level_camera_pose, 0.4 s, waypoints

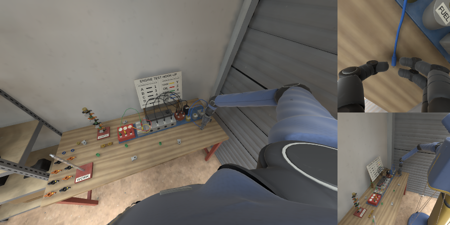R 348 982 662, -4 100 2, 52 0 86, 22, tips 0 -23 159, 15 22 160, -15 22 160. Base. Camera 1011, 0 75 66, 100 0 0
R587745416496600502552500586022t500500500i500500500m500500500 B500500500

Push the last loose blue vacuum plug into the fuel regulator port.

R586754416500600500551500586022i500501499m500501500
